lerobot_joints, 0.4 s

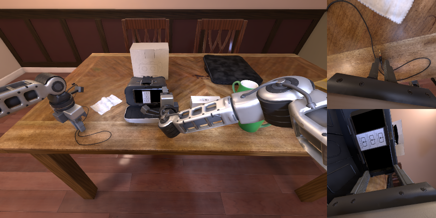R joints 82 9 -122 81 -5 -69 33, 628 -14 75, 98 6 -17, 17 1 99, 69. L joints 71 53 -80 80 80 -81 0, 505 335 14, 3 -2 -100, -44 -90 0, 15. Torso joints 328. Head -1 42. Camera 124 -1 448, 75 -1 -66, -1 -100 0
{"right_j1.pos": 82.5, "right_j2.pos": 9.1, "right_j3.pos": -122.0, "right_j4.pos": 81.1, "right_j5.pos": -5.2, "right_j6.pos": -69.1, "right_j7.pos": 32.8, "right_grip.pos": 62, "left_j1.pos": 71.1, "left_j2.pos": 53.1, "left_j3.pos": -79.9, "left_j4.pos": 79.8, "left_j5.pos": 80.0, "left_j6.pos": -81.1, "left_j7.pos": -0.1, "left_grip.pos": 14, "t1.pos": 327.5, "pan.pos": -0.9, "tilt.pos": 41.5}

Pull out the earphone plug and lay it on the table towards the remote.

{"right_j1.pos": 82.5, "right_j2.pos": 9.2, "right_j3.pos": -122.0, "right_j4.pos": 81.3, "right_j5.pos": -5.3, "right_j6.pos": -69.2, "right_j7.pos": 32.9, "right_grip.pos": 53, "left_j1.pos": 72.0, "left_j2.pos": 53.4, "left_j3.pos": -79.4, "left_j4.pos": 80.6, "left_j5.pos": 80.3, "left_j6.pos": -82.4, "left_j7.pos": 0.2, "left_grip.pos": 50, "t1.pos": 327.5, "pan.pos": -0.7, "tilt.pos": 41.5}
